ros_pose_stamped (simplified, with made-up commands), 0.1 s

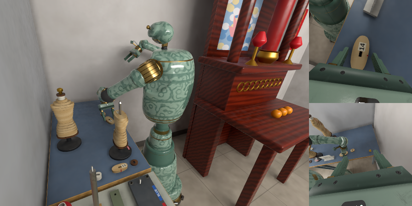R 448 -251 1232, 49 58 -65, 76 -64 0, 76. L 410 98 828, -41 22 -89, 49 87 -1, 70. Base. Camera -248 1010 1485, 28 -87 -42, -94 -34 8
right_pose: {position: {x: 0.4478, y: -0.2510, z: 1.2321}, orientation: {x: -0.823, y: -0.382, z: -0.381, w: 0.177}}
right_gripper: {position: 0.0762}
left_pose: {position: {x: 0.4101, y: 0.0984, z: 0.8284}, orientation: {x: -0.248, y: -0.939, z: -0.055, w: 0.231}}
left_gripper: {position: 0.0699}
base: {forward: 0.0000, left: 0.0000, turn_left: 0.000}

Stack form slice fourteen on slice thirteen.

right_pose: {position: {x: 0.4477, y: -0.2509, z: 1.2322}, orientation: {x: -0.823, y: -0.382, z: -0.382, w: 0.177}}
left_pose: {position: {x: 0.4055, y: 0.1015, z: 0.8192}, orientation: {x: -0.248, y: -0.939, z: -0.055, w: 0.230}}
base: {forward: 0.0000, left: -0.0001, turn_left: 0.000}
